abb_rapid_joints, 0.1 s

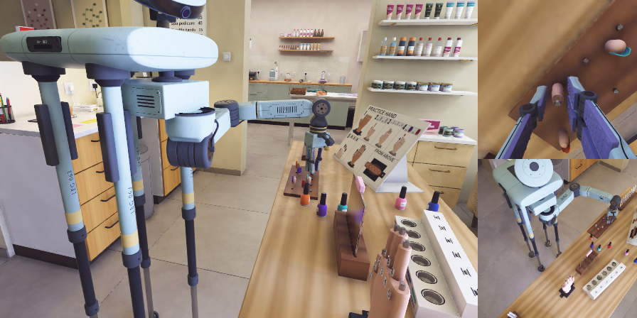R joints -108 95 85 90 84 95 55, 485 488 47, 0 0 -100, -62 -79 0, 26. Torso joints 604. Base. Camera 655 -613 451, -40 86 -33, 90 43 2
MoveAbsJ [-107.5,95.3,85.1,90.2,84.4,94.9,54.9], vmax, fine, tool0;
g_MoveTo 25.7;
Set_torso [603.9];
Set_base [0.0,0.0,0.0];

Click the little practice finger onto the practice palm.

g_MoveTo 0.0;
